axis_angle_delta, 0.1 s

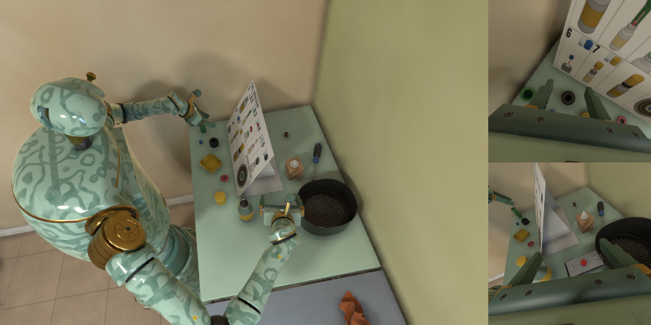R 519 -208 197, 38 76 -52, 89 -46 -2, 110. L 446 302 148, 60 4 -80, 6 -100 -1, 59. Base. Camera 276 -597 1071, 19 55 -82, 90 -42 -8

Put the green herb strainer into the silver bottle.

right position: 0.0 0.0 0.0
left position: -1.3 4.4 -1.5; rotation: 0.03 -0.87 0.49 6.1
base: 0.0 0.0 0.0
